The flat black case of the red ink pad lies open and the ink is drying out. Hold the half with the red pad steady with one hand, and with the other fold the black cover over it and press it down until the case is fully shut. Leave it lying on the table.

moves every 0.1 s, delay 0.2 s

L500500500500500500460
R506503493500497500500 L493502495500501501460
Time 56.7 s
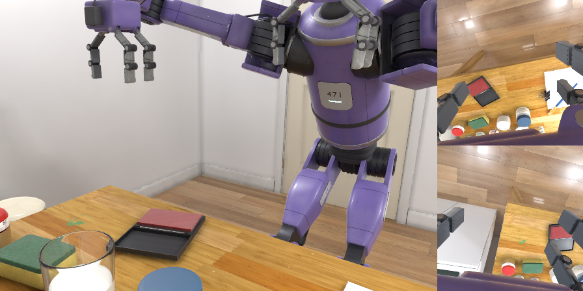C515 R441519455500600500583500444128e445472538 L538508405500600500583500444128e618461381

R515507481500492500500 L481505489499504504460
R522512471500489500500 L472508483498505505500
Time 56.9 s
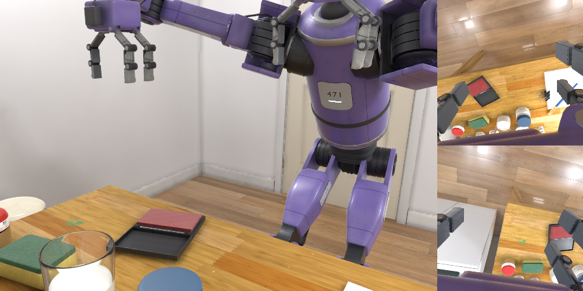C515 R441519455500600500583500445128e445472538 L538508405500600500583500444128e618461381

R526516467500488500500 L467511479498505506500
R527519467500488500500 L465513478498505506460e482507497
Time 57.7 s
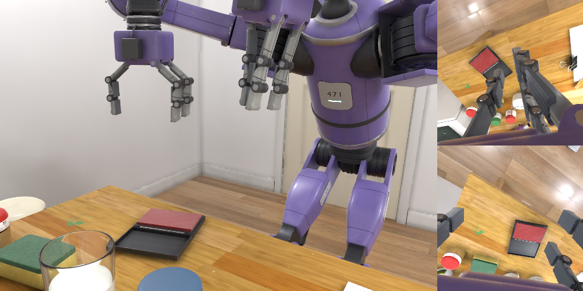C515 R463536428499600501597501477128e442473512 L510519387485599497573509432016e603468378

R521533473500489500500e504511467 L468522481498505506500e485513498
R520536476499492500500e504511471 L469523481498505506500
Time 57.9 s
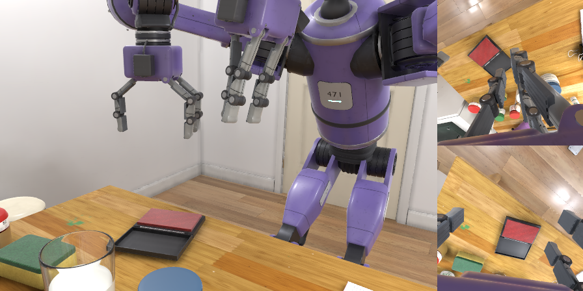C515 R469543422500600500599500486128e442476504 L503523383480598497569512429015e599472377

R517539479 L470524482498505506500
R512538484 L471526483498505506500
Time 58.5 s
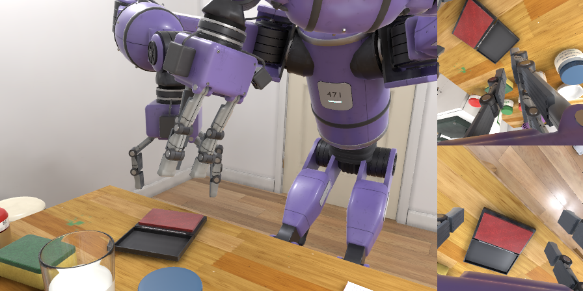C515 R478565410500600501600500495128e445486485 L485539372469595497560517421015e588483376

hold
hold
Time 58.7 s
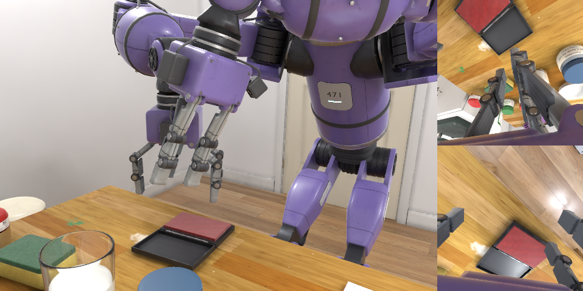C515 R478568410500600500600500495128e445487485 L482541371467594496558517420015e587485376

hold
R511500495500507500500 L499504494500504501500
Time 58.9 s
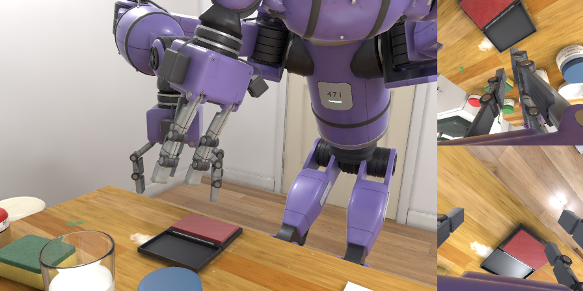C515 R479567410500600500600500495128e445487485 L483541371467594496558517420015e587485376

R523499490500513500500 L498508488500507502500
R530499486500515500500e510497477 L498513485500509502500
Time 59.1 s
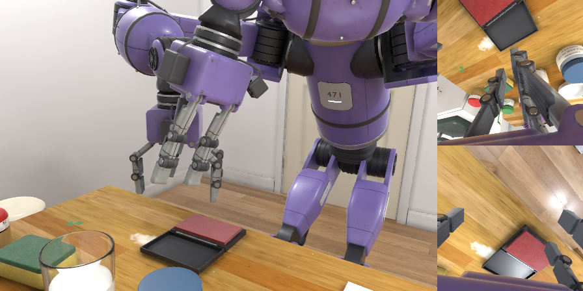C515 R479568410500600500600500494128e445487485 L482541370467594496557517420015e587485376

R532500486500514500500 L498516486500509501500
R527505489500509500500 L498518489500509501500
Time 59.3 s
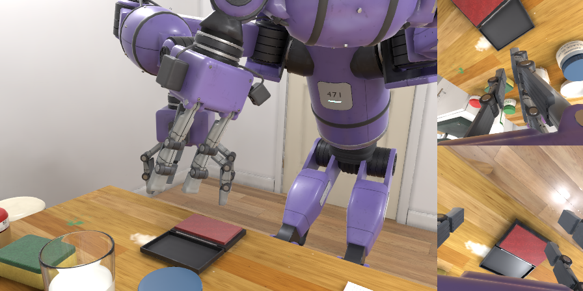C515 R485567407500600500598500482128e446487481 L482543367465594498552518416015e587487376

R519511492 L498520490500509502500
R509514495 L498520492500509502500
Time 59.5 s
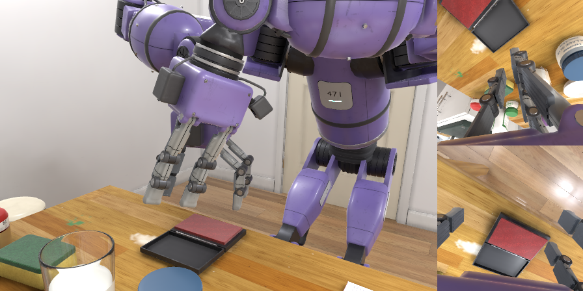C515 R492568404500600500596500473128e449486476 L482547364465594501546518413015e587489376

R503515499500499500494 L499521494499508501500
R500513501 L499521496499505501500
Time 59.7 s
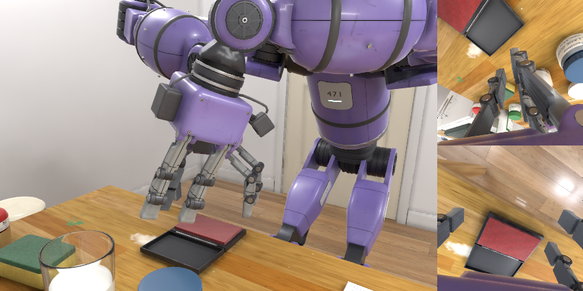C515 R496570403500600500596500471128e451488472 L481552362464593504539519410015e587493376

R499509500499500499480 L499521497
R500505500 L500519498
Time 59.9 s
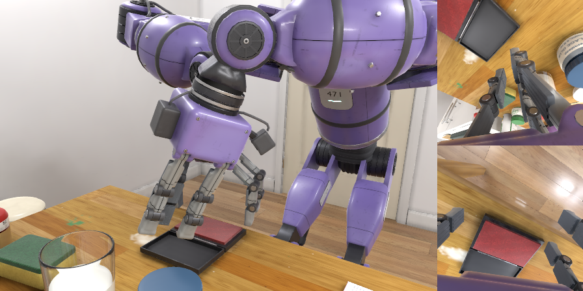C515 R496574403499600500596501472128e452490471 L481556361463593505534518408015e586496376

R500501500500500500500 L500514499
L500508500
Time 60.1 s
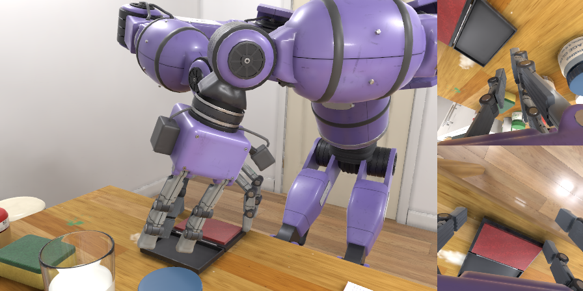C515 R496575402501600499596499472116e451491471 L481561360463593505533519407015e586499376

hold
hold
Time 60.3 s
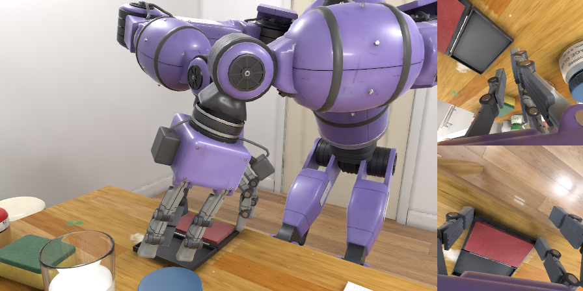C515 R496574402501600498596499472108e451491471 L481563360463593505533519407015e586500376

hold
L496509500500503500500
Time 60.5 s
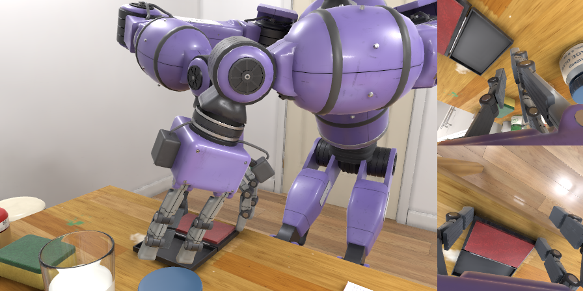C515 R496575402501600498596499472108e451491472 L481564360463593505533519407015e586501376

L493517500500505500500e490523503
L496516501e494524502
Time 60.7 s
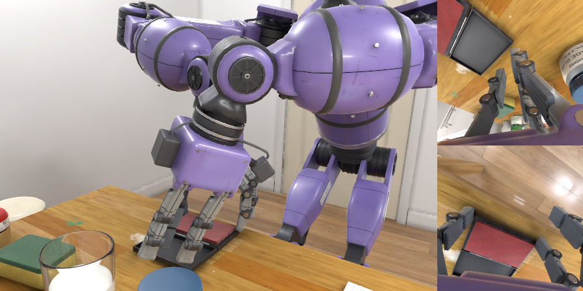C515 R496575402501600498596499472108e451491472 L481564360463593505532518407015e586501376

L500509502500501500500
L502502503
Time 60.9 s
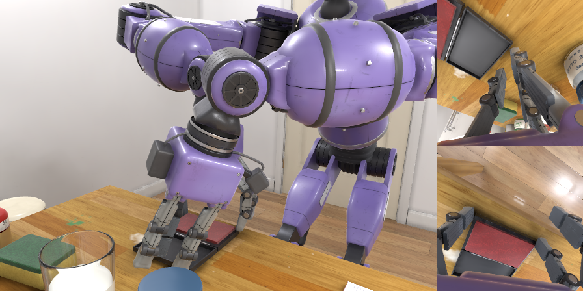C515 R496575402501600498596499472108e451491471 L479569361463593507529519406015e584505376

L502500504
L502498503501499500500
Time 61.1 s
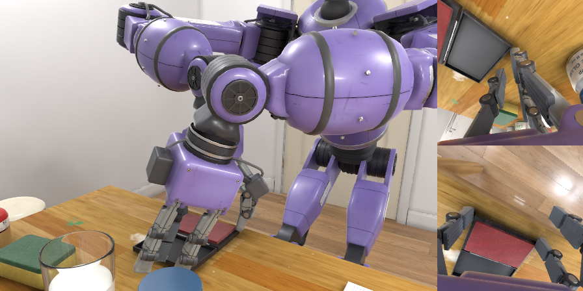C515 R496575402501600499596499472108e451491472 L479569361463593507528518406015e584508377

L502495502502498501500
L502490501505496502500
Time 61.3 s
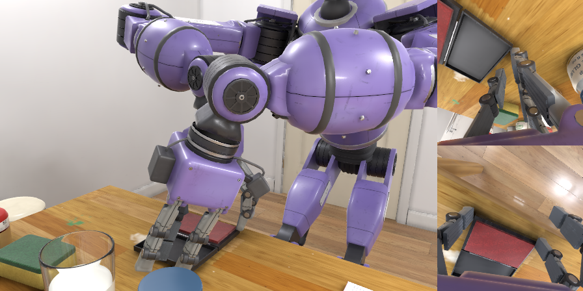C515 R496575403501600499596499472108e451491472 L480569361463593507528518406015e584508376

L503484501507492503500
L505481502509489503500
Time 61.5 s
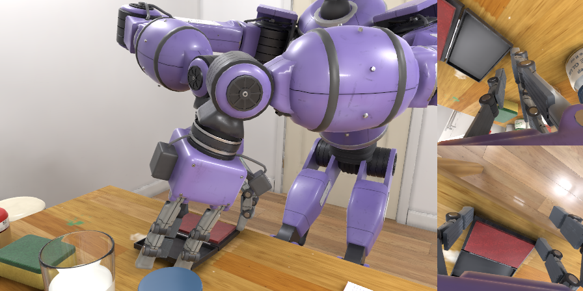C515 R496575403501600499596499472108e451491472 L480567361461592507530520407015e585507376

L507481503511489504500
L509482506513489504500
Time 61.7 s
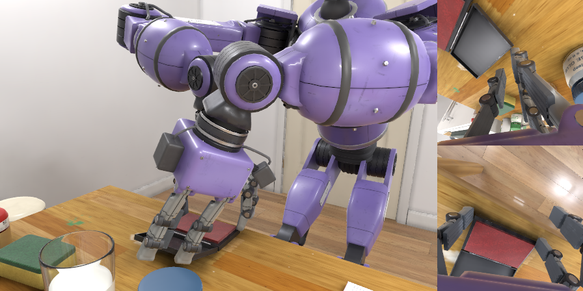C515 R496575403501600499596499472108e451491472 L481563361458590509535525410015e588507376

L511484508514489504500
L512488510514490504500
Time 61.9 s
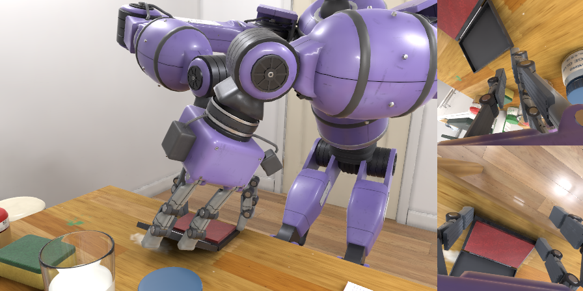C515 R496575403501600499596498472108e451491472 L482559361454588513542534416015e591506375

L513492511515491504500
L512497513515492504500
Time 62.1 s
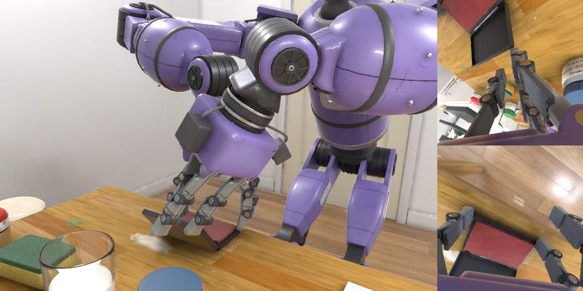C515 R496575403501600499596499472108e451491472 L485555363450585517547544423015e596506374

L511501514514493504500
L511504515513495504500
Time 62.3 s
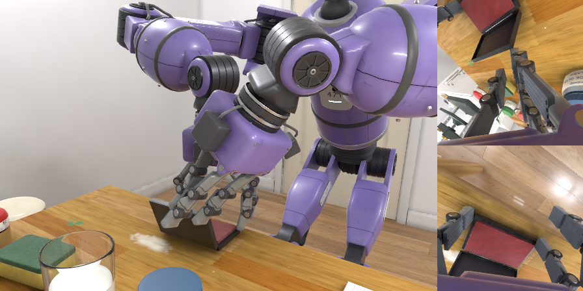C515 R496575403501600499596498472108e451491472 L488553366446581523550553432015e601507373

L510506515512496504500
L508507513511498503500
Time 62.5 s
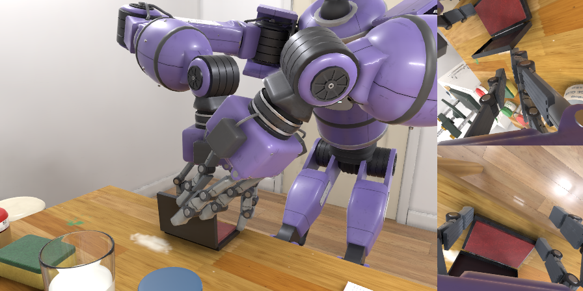C515 R496575402501600499596499472108e451491472 L490554369442576528552561440015e606509373

L506507512510500503500
L505508511508500504500
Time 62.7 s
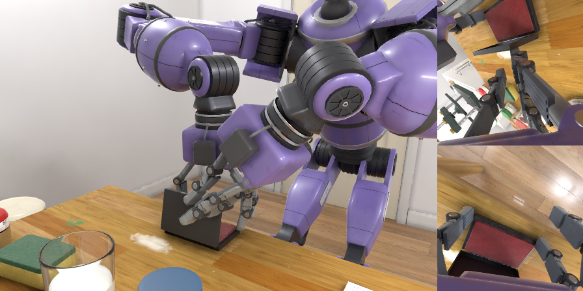C515 R496575402501600499596499472108e451491472 L492555372439572533551568447015e611512374

L505510510507501504500
L504512509506502504500
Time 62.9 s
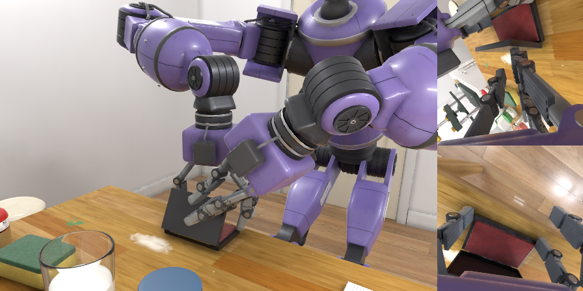C515 R496575402501600499596499472108e451491472 L493556375437568538550572452015e613515374

L503514508505502504500
L502515506504502503500
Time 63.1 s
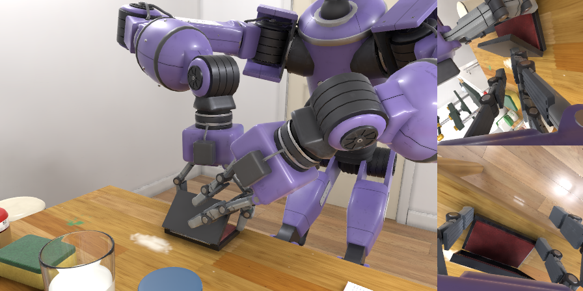C515 R496575402501600499596499472108e451491472 L494558377436565540548575454015e615518375

L500514504504502503500
L499515502503502503500
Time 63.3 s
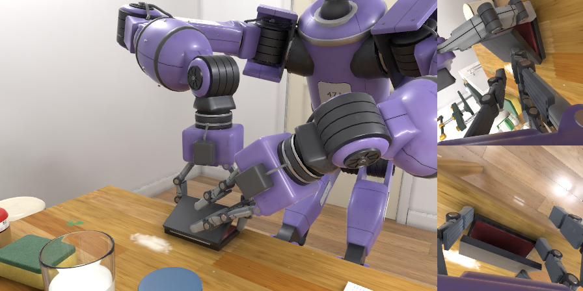C515 R496575402501600499596499472108e451491472 L495562379434561544544579457015e616521376

L499517502502501502500
R499503500501500501497 L498517502e498508502
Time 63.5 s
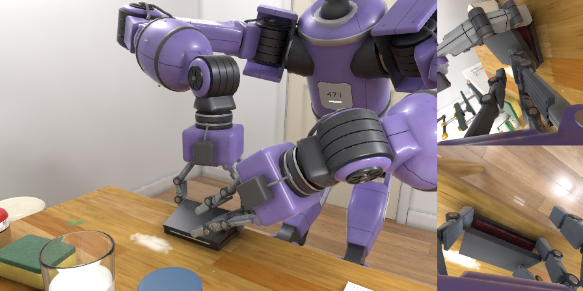C515 R496575403501600499596499472109e451491471 L495564379433558547541581459014e616524376

R499503500501500501518 L498514502e498505502
L499509502500500500500e499503501
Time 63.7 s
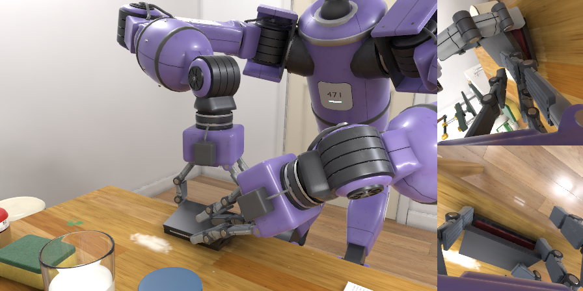C515 R496575403501600499596499472109e451491471 L495567379433556548540582460012e616527377

Le500501500
hold
